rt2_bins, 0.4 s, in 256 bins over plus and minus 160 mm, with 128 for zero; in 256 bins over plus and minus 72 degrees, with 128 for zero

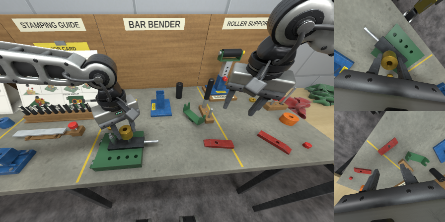R 365 -232 197, 15 -8 -98, 51 86 0, 58. L 365 122 105, 0 -1 -100, -53 85 0, 39. Base. Head -3 42. Camera 123 -5 411, 74 -4 -67, -5 -100 0

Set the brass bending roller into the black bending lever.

0 128 128 128 128 128 128 121 129 126 127 128 128 128 187 128 128 128 128 128
